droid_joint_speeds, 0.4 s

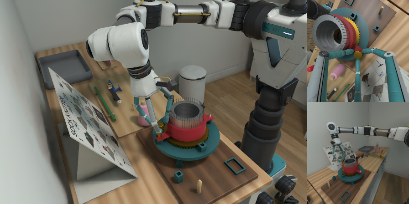R joints 105 21 -92 69 -73 101 -130, 575 -19 164, -22 2 -97, 97 -1 -22, 32, tips 0 -22 199, 19 11 200, -19 11 199. Torso joints 255. Base. Camera 863 452 648, -41 -70 -58, -85 53 -5

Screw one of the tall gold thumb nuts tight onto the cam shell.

[-0.04, 0.00, 0.05, 0.01, -0.05, 0.02, -0.78, 0.82, 0.000, 0.000, 0.000, 0.000, 0.000, 0.000, 0.000, 0.000, 0.000, 0.000, 0.000, 0.000, 0.000]
